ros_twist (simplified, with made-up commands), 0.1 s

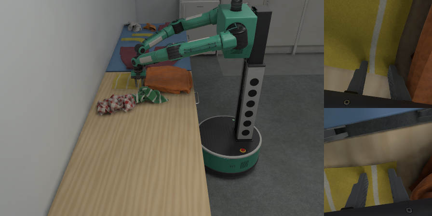R 737 -166 803, 0 1 -100, -100 1 0, 34. L 739 45 803, 1 0 -100, -100 0 -1, 34. Base. Camera 492 1949 1896, 3 -82 -57, -100 -2 -3

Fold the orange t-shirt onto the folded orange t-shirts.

right_twist: {linear: {x: -0.006, y: -0.005, z: -0.043}, angular: {x: 0.00, y: 0.00, z: 0.00}}
right_gripper: {position: 0.034}
left_twist: {linear: {x: 0.008, y: 0.002, z: -0.043}, angular: {x: 0.00, y: 0.00, z: 0.00}}
left_gripper: {position: 0.034}
cmd_vel: {linear: {x: 0.000, y: 0.000}, angular: {z: 0.00}}
